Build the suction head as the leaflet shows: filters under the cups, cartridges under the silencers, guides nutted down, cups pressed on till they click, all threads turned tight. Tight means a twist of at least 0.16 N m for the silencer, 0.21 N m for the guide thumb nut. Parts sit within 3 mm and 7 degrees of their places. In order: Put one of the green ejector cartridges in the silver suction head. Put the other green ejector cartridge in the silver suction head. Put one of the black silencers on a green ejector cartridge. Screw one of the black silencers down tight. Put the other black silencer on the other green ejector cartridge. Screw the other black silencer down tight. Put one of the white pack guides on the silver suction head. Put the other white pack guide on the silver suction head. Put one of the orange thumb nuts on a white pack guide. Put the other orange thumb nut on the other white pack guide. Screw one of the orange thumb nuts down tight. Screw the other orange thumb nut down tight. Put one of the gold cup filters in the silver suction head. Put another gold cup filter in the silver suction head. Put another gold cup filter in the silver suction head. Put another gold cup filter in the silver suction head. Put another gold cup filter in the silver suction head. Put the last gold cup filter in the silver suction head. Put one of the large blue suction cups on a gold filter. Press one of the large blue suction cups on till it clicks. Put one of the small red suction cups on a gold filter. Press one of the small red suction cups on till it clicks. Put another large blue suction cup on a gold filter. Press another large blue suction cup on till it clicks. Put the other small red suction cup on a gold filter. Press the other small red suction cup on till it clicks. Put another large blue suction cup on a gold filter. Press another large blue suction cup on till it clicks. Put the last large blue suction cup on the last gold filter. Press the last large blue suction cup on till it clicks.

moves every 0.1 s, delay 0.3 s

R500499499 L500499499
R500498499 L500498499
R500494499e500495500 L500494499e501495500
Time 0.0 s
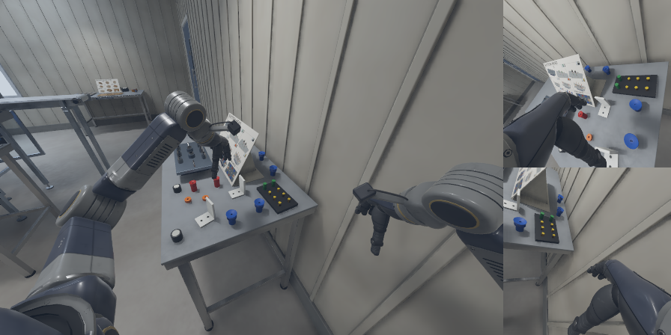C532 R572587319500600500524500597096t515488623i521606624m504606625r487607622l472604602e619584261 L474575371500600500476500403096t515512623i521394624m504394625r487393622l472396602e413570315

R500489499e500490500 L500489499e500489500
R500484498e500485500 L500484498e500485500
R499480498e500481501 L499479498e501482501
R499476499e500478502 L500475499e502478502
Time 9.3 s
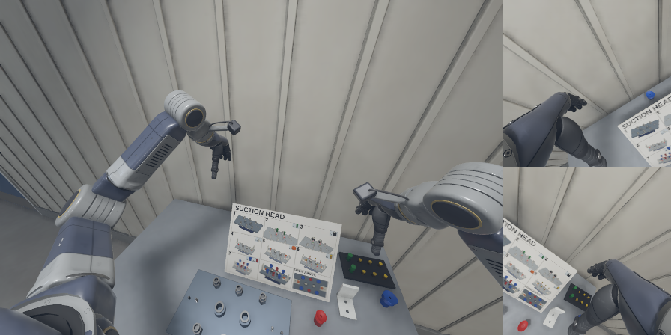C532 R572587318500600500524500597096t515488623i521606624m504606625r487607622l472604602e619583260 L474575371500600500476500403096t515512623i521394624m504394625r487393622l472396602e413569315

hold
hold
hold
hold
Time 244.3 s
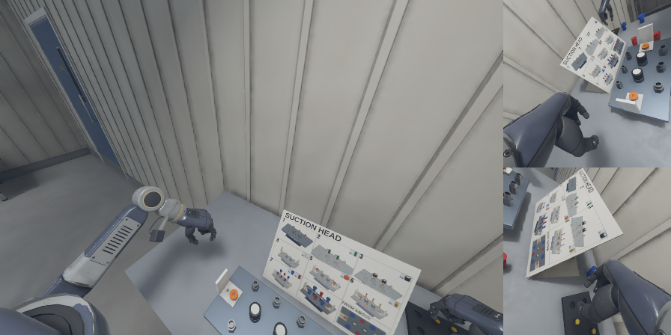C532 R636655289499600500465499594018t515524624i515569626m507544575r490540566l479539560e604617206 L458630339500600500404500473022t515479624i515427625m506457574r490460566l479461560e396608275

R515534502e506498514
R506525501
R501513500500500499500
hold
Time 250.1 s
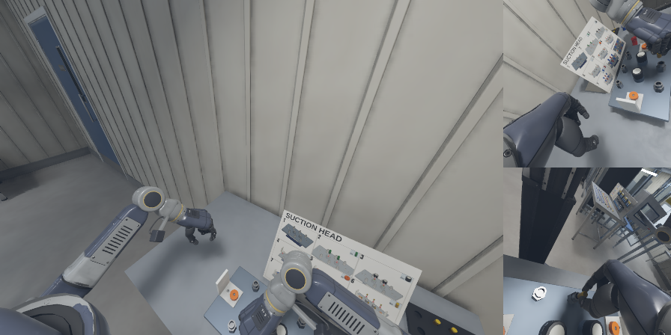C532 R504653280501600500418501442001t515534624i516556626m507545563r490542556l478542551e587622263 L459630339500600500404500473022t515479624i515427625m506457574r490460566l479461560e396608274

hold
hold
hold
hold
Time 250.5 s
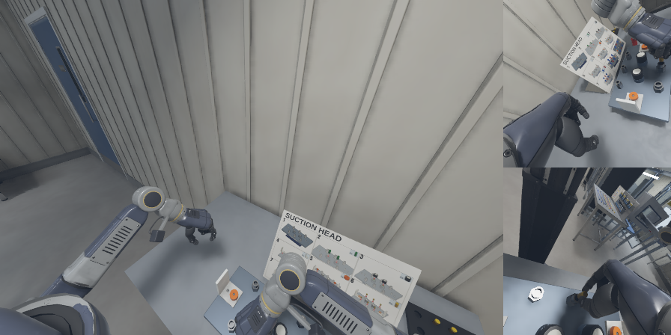C532 R503654280500600500419500442001t515534624i516556626m507545563r490542556l478542551e586623263 L459630339500600500404500473022t515479624i515427625m506457574r490460566l479461560e396608275

R502500499
hold
hold
hold
hold
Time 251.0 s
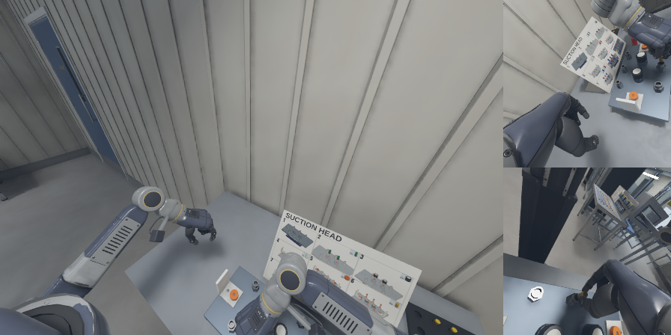C532 R503654281500600500419500442001t515534624i516556626m507545563r490542556l478542551e587623263 L459630339500600500404500473022t515479624i515427625m506457574r490460566l479461560e396608275

R501501499
R501502499
R500503499501500500500
R500504499t503513496r500501499
R501504498
R501504498
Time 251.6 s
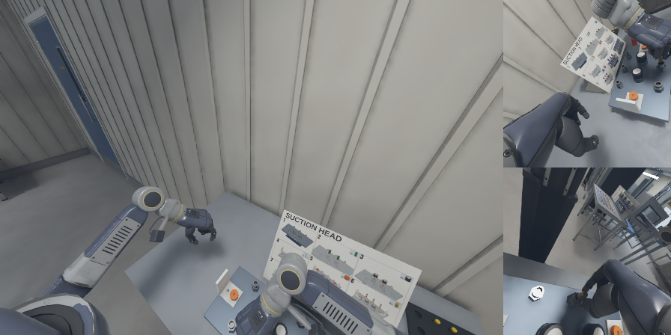C532 R503655281500600500419500442001t515534624i516556626m507545563r490542556l478542551e586623262 L459630339500600500404500473022t515479624i515427625m506457574r490460566l479461560e396608275

R500505499
R500505499
R501505499
R501505499
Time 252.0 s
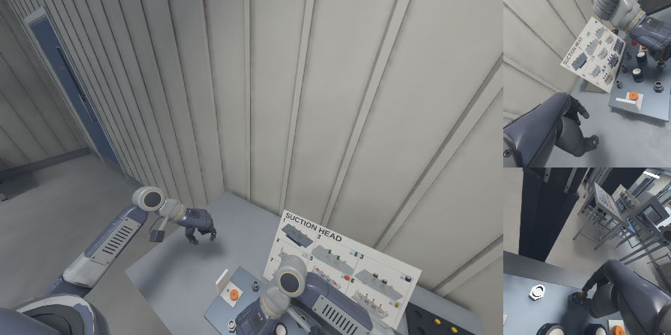C532 R503657280500600500419500442001t515534624i516556626m507545563r490543556l478542551e586624261 L459630339500600500404500473022t515479624i515427625m506457574r490460566l479461560e396608275

R501505499
R501504498
hold
hold
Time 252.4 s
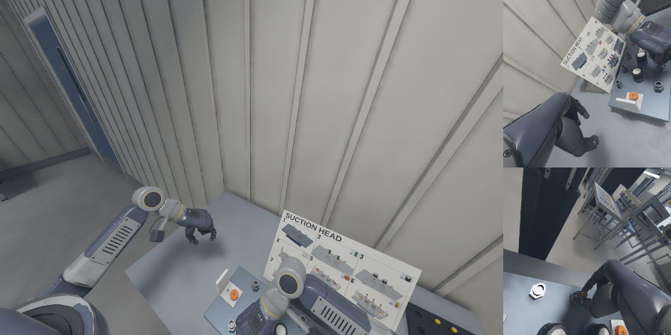C532 R503660281500600500419500442001t515534624i516556626m507545563r490543556l478542551e586624260 L459630339500600500404500473022t515479624i515427625m506457574r490460566l479461560e396608275

R501500499t502510498i502490497
Rt501503499i501497499
Rt500499500i500501500
R501498499t500498500i499502500
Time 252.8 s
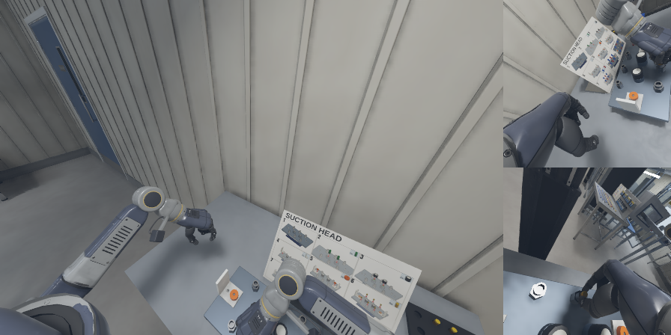C532 R503660281500600501419500442001t515534624i516556626m507545563r490543556l478542551e586625260 L459630339500600500404500473022t515479624i515427625m506457574r490460566l479461560e396608275

R502489499500501500500t500497500i499503500
R506478499500502501500t500496500i499504500
R522476499500507501500t500491500i499511500m500498503r500499504l501498502
R539479499500514500500t500494500m500499503r500499503l501498506e525500471
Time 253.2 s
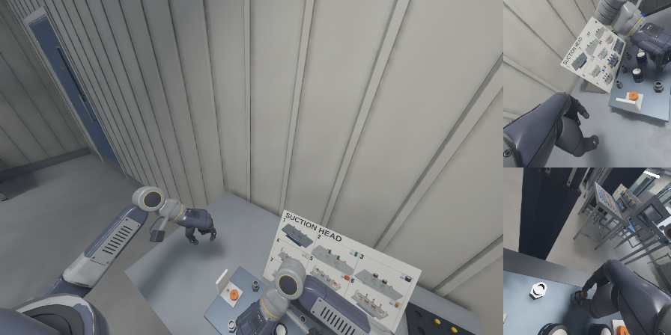C532 R503660281500600500418500442005t515532624i516558626m507545563r490543556l478542551e586624261 L459630339500600500404500473022t515479624i515427625m506457574r490460566l479461560e396608275

R549488499500517500500m500499507r500498506l500499504e526501458
R553498499500516500500m499501505r500499504l500499502
R554502499500516499500m500500503l500500502
R553503500499516499500m500500502r500500502
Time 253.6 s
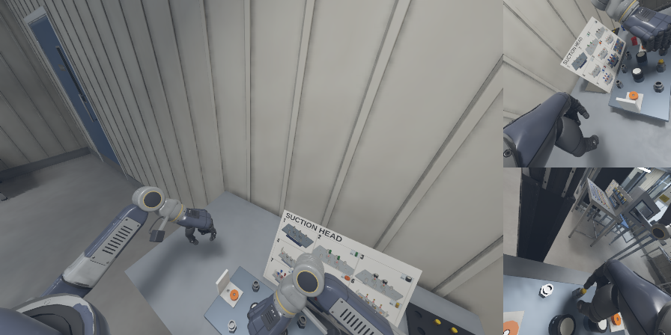C532 R512651281499600501412500452016t515525624i515567626m507544565r490542559l479540554e593624254 L459630339500600500404500473022t515479624i515427625m506457574r490460566l479461560e396608274

R553503500499516500500m500500502r500500502
R554503500500516500500m500500502r500500502l500500502
R554503500500516499500m500500502r500500502
R553503500499516499500m500500502r500500502
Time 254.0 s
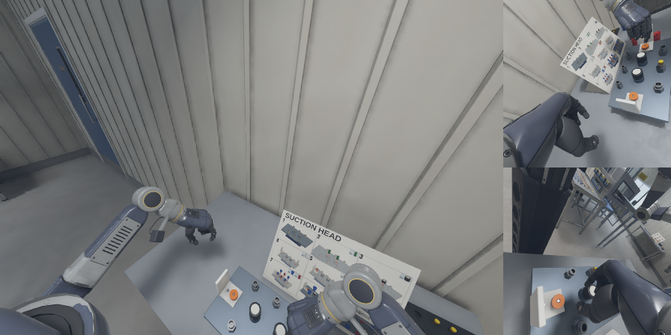C532 R538651282499600500402499478018t515524624i515570626m507543570r490541563l478540557e600625226 L458630339500600500404500473022t515479624i515427625m506457574r490460566l479461560e396609275

R553502500499516499500m500500502l501500501e504492475
R553502500500517499500e503492478
R553503501500517500500e502493482
R553503501500516500500
